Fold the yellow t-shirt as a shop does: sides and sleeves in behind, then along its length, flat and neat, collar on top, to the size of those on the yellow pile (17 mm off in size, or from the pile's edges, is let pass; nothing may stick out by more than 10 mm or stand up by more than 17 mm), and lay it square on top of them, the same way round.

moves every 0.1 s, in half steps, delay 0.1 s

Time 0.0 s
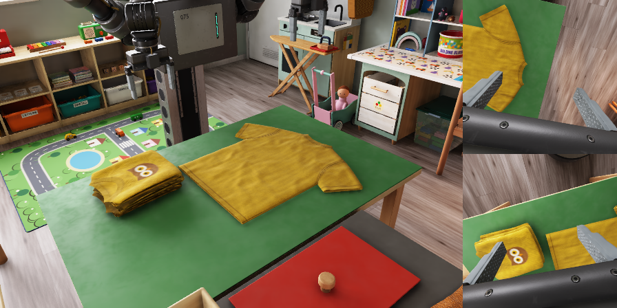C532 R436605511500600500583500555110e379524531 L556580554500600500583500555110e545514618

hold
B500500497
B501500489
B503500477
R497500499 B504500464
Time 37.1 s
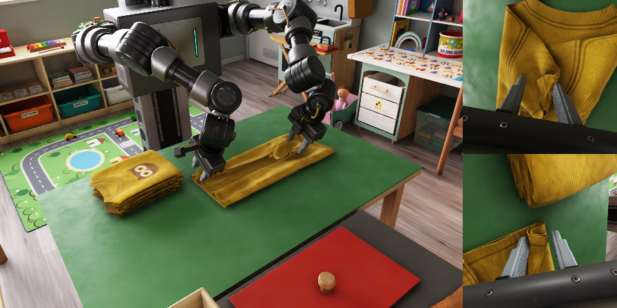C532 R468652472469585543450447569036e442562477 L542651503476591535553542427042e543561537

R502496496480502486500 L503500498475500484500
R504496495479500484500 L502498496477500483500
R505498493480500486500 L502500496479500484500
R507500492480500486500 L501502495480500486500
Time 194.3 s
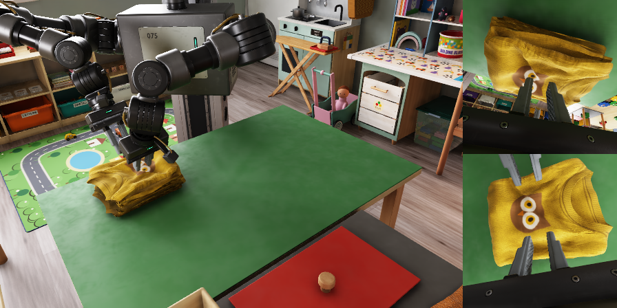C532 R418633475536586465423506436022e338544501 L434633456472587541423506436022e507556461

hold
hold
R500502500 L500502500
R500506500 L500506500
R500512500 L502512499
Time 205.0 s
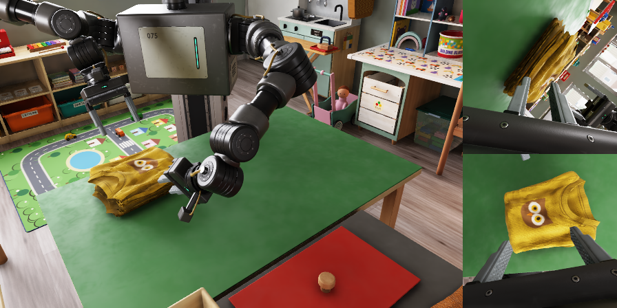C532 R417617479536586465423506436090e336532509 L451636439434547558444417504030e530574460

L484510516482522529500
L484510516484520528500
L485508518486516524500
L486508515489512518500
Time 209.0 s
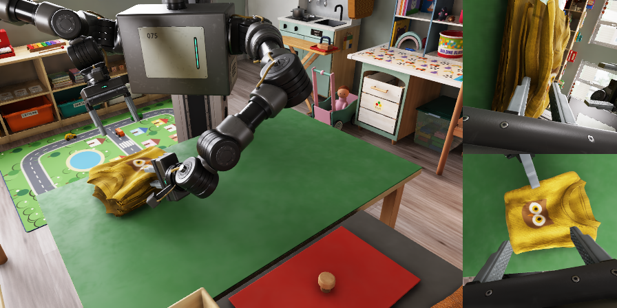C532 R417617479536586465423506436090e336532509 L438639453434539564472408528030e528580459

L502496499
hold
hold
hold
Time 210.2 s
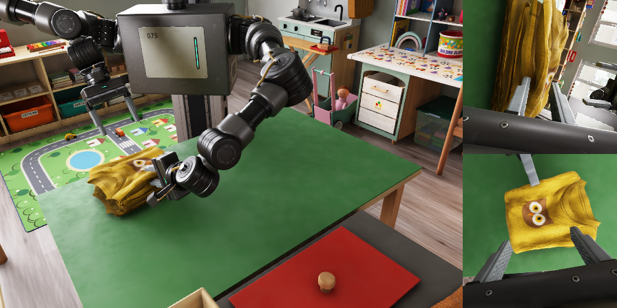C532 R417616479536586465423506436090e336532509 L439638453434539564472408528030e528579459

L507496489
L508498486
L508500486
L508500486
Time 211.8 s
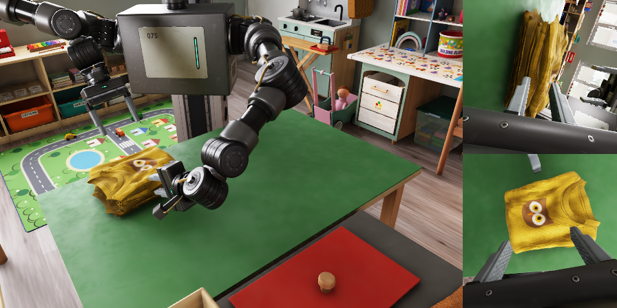C532 R417617479536586465423506436090e336532509 L443639443433538564472408526030e525581459

hold
hold
L500496500
L499494503
L499492503
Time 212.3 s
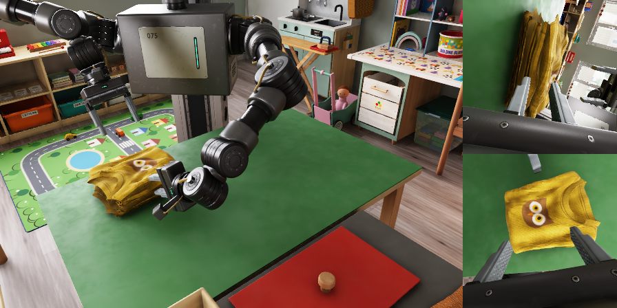C532 R417616479536586465423506436090e336532509 L443639443434538564472408526030e525581459

L499490505
L499488505
L498486508
L498486508
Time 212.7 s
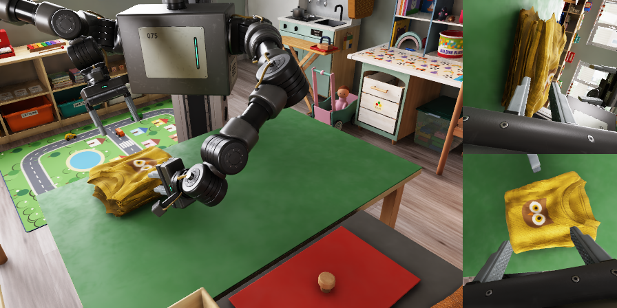C532 R417617479536586465423506436090e336532509 L443637444434538564472408527030e526580459

L496484509
L495484512
L495486515
L495488515
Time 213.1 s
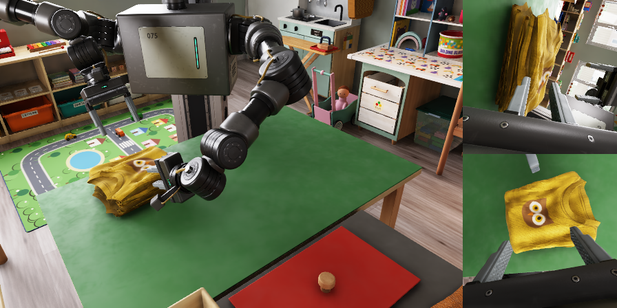C532 R417617479536586465423506436090e336532509 L442634446434538564472408526030e527578459

L493490516
L491490517
L491492517
L490492519
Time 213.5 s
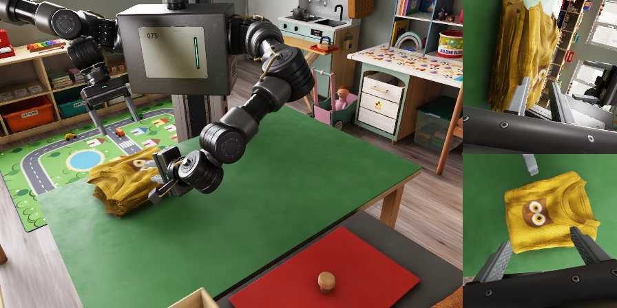C532 R417617479536586465423506436090e336532509 L440632449434538564472408527030e529576460

L490492519499500498500
L489494520
L488496519
L488500519
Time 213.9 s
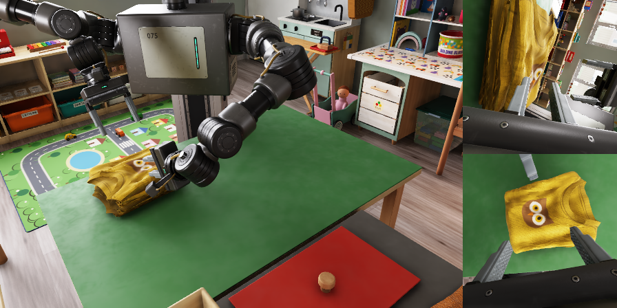C532 R417616479536586465423506436090e336532509 L439630452434539564472408527030e530575460

L488502519
L488506519
L491508517
L494514510
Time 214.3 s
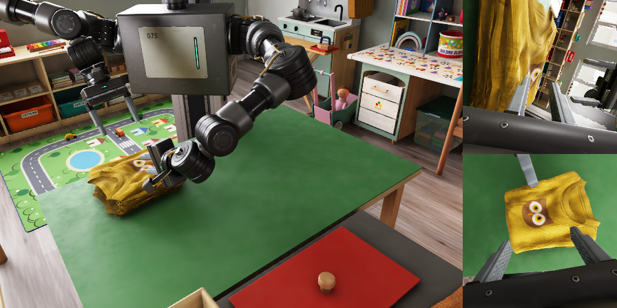C532 R417617479536586465423506436090e336532509 L436631456434539564472408527030e530575460

L498518504
L500522500
L503520498
L508514493
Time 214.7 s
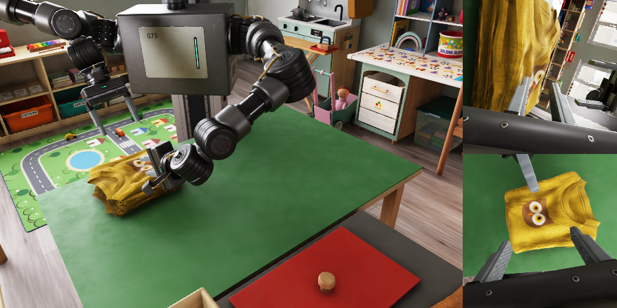C532 R417616479536586465423506436090e336532509 L435634457434539564472408527030e530577460

L509508488
L511504487
L511502487
L510500490
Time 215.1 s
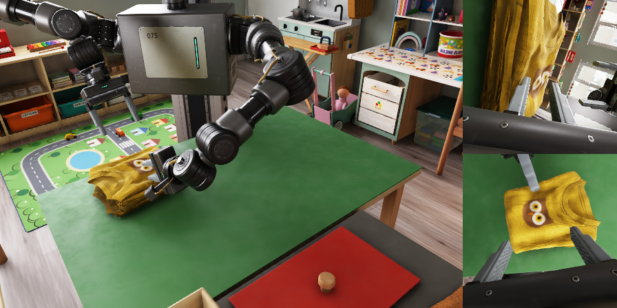C532 R417616479536586465423506436090e336532509 L437636455434539564472408527030e529578460

L508498491
L506500494
L504500495
L502500496
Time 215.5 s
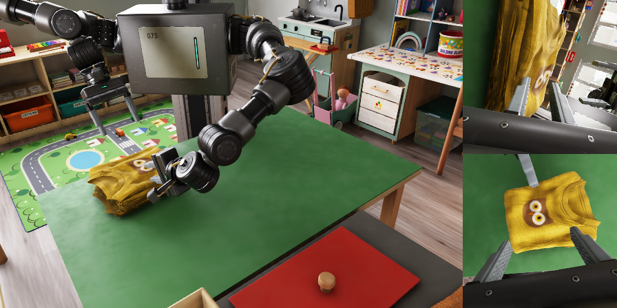C532 R417616479536586465423506436090e336532509 L439636454434539564472408527030e530578460

hold
hold
hold
L500496500
R498498501 L500492500
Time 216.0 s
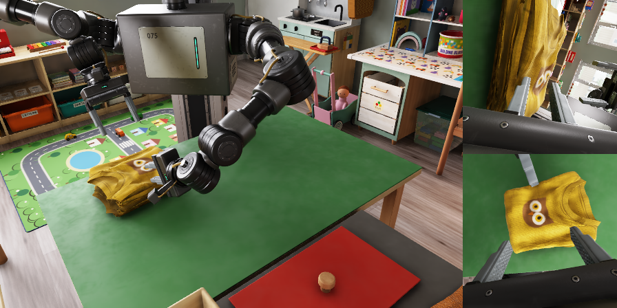C532 R417616479536586465423506436090e336532509 L439636453434539564472408527030e530578460

L502486499
R497496502 L503484498
R498494504 L506482494
R496494505 L507482492
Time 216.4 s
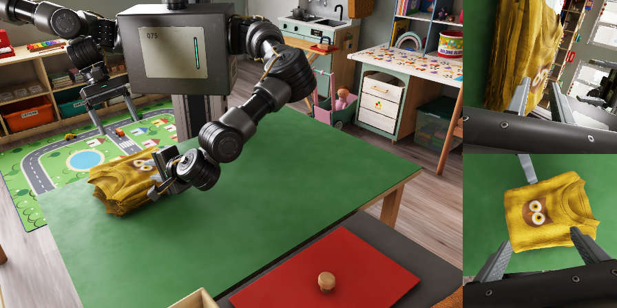C532 R417616479536586465423506436090e336532509 L440634453434539564472408527030e530577460

R496494505 L507482484
R494494506 L510482481
R494492506 L511482475498502501500
R494492506 L514484471498502501540
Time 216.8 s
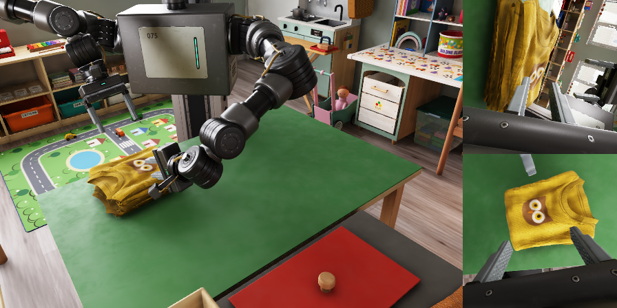C532 R416615480536586465423506436090e335531511 L441630450434539564472408527030e530575460

R494492506 L514486471500500500540
R494494506 L515488473500500500540
R494492506499500503500 L512490472500500500540
R494492506 L512492472500500500540
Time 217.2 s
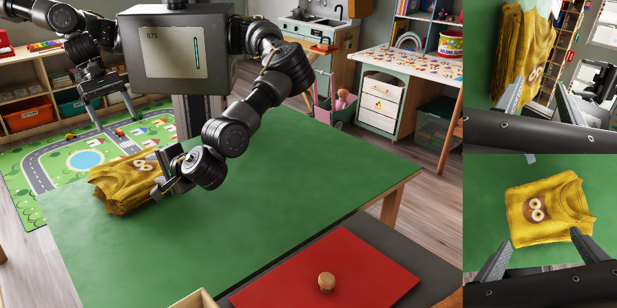C532 R415613481536586465423506436090e333530512 L444627444434539564472408528057e529573460

R492490507 L512494472
R491490508 L513494470
R492490509e491490517 L513494470
R492492509e490490515 L513494470
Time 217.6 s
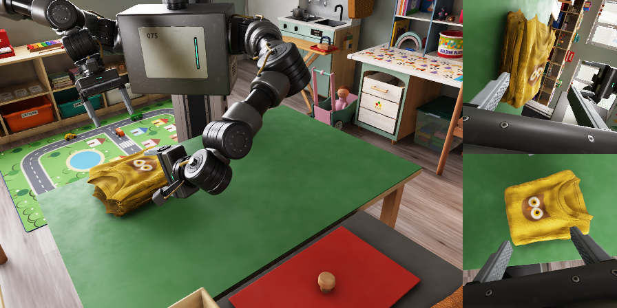C532 R413611482535587464423505436090e333528514 L446626438434539564472408528090e526573459

R493492508e492492514 L514496471
R494492506e490494510 L514498471
R494494506e493496508 L514498471
R494494506e492496509 L513498470
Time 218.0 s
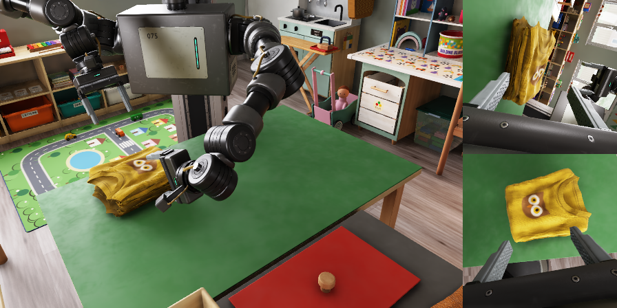C532 R412610484535587464423505436090e331527517 L449625432434539564472408527090e523575459

R494494506e492496509 L514498471
R494494506 L515498473
R495494507 L514498476
R495496507 L513500479
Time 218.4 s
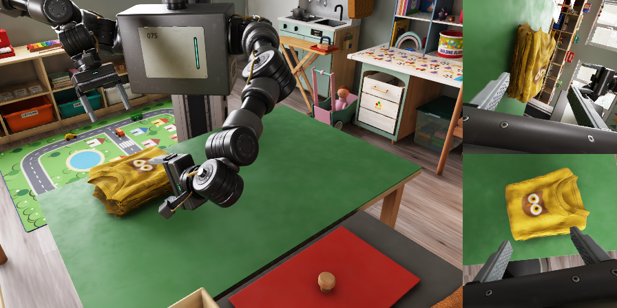C532 R411609485535587464423505436090e330526519 L452625426434539564472408527090e518577458

R494496506 L510500481
R496496505 L507498484
L506500490
R498498501 L505500493
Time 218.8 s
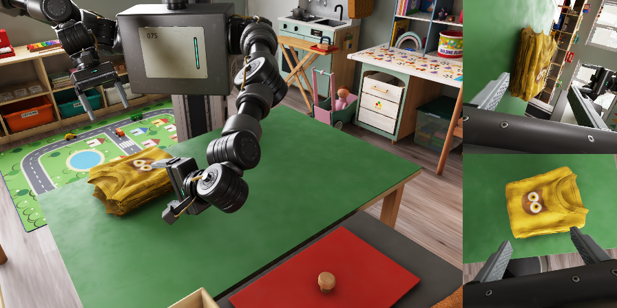C532 R410608486535587464423505436090e329526521 L454625423434539564472408527090e512582459

hold
L501500497
hold
hold
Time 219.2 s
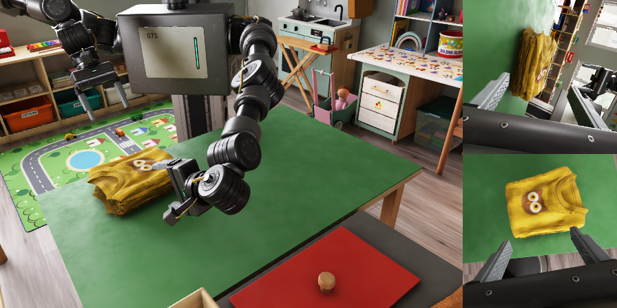C532 R410608486535587464423505436090e328526521 L454625422434539564472408528090e511583459

hold
R500504496500500500460
R496512489500500500460
R492522477500500500460
R488530468500500500460 L500500500
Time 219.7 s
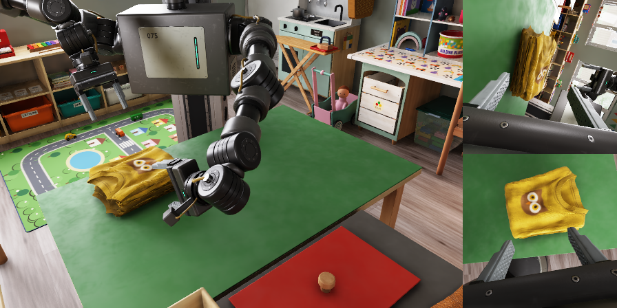C532 R409609485535587464423505436075e328527520 L454625422434539564472408528090e511583459

R487536461500500500460
R488538459500500500463
R487538461
R488536463
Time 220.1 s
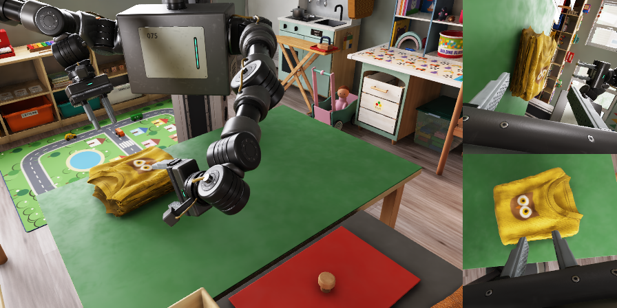C532 R407615478535587465423505436030e326534516 L454625422434539564472408527090e511583459

R486534464e493530488
R486532464e494528490
R486534464e496528489
R489534465
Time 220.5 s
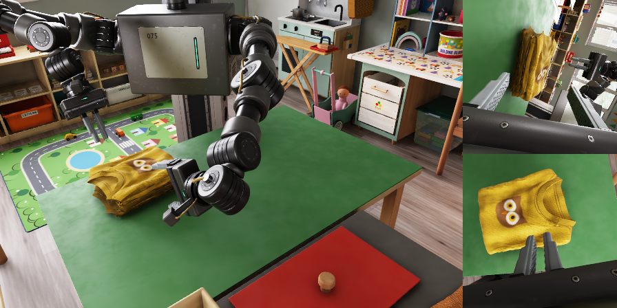C532 R404622471535587465423505436013e325541513 L454625422434539564472408527090e511583459

R488532468
R490530474
R494528481
R495526487
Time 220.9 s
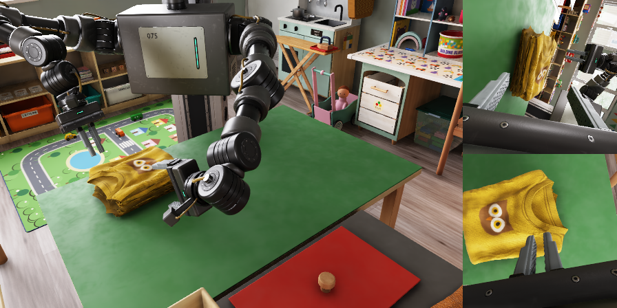C532 R402629464535587465423505436013e324547511 L454625422434539564472408527090e511583459

R498524492
R497522495
R499522494
R500520496499500498500
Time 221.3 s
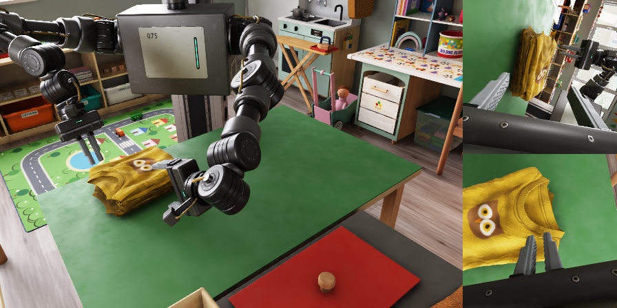C532 R401634462535587465423505436013e324551509 L454625422434539564472408527090e511583459

R500518496
R497516499
R497514499
R500512500
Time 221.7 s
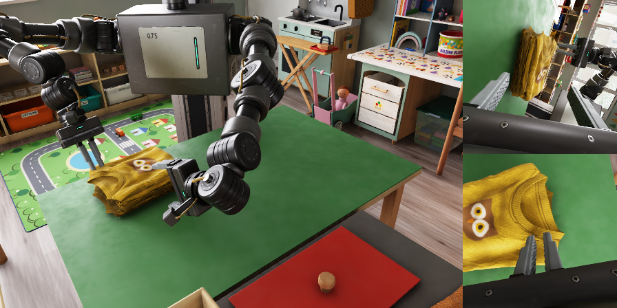C532 R401638461536586464423505436013e324554508 L454625422434539564472408527090e511583459

R503510501
R501510502
R501508502
R501506502
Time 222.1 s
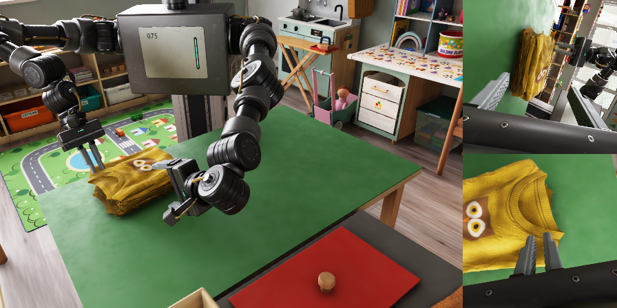C532 R401640461536586464423505436013e324556508 L454625422434539564472408527090e511583459

R503504501
hold
R504502502
hold
